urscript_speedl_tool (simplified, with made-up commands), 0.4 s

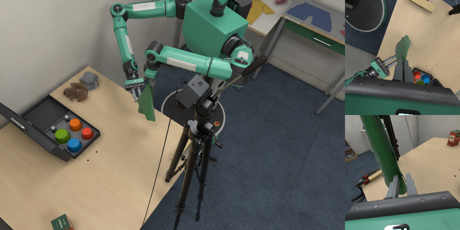R -70 1202 953, 30 31 -90, -95 1 -31, 18. L 5 998 903, 0 100 1, -33 1 -95, 2. Base. Camera 1418, 9 81 58, 99 -11 0

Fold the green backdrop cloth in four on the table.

right: speedl(in_tool([-0.002, 0.000, 0.019, 0.00, 0.00, 0.00]), a=5)
right: rq_move(224)
left: speedl(in_tool([0.000, 0.000, 0.000, 0.00, 0.00, 0.00]), a=5)
left: rq_move(253)
set_base([0.000, 0.000, 0.000])
